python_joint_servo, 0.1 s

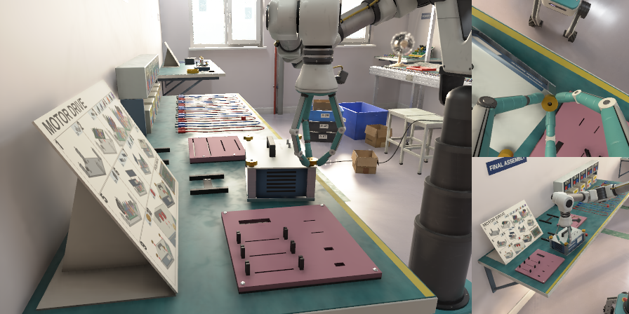R joints 62 10 -64 82 -122 104 161, 504 86 97, 0 0 -100, 16 99 0, 20, tips 0 -18 199, 14 8 199, -14 9 199. Torso joints 419. Base. Camera 876 765 361, -27 -91 -32, -96 29 -1
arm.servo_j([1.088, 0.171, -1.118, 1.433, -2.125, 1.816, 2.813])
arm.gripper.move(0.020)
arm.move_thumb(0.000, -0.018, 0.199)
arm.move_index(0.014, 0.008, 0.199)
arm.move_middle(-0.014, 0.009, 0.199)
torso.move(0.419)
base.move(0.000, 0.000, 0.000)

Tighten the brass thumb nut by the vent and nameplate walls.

arm.servo_j([1.128, 0.185, -1.174, 1.426, -2.070, 1.777, 2.405])
arm.gripper.move(0.022)
arm.move_thumb(0.000, -0.018, 0.198)
arm.move_index(0.016, 0.009, 0.199)
